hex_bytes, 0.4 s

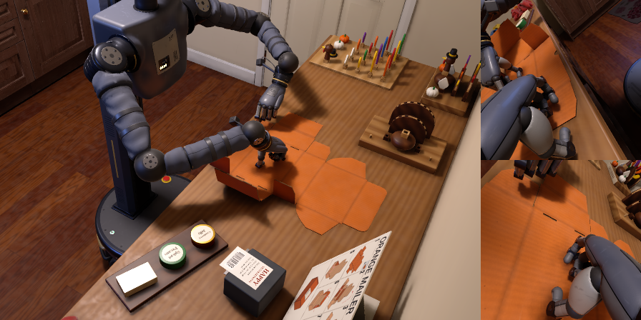R 156 1119 1193, 1 100 0, 72 -1 69, 26, tips 16 19 106, 17 75 107, 6 44 74, -10 40 66, -22 39 60. L 147 1107 1405, -4 100 -7, 51 8 85, 27, tips 16 -18 107, 16 -75 108, 6 -44 75, -10 -40 66, -21 -39 60. Base. Camera 1118, 4 68 73, 100 -6 0

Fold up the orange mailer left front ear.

800800800800800800B708008008007F580A80F8008008008008008008008008008057F9848800800800CD880D7BF7F6808848802800800800800800800800800800800800800
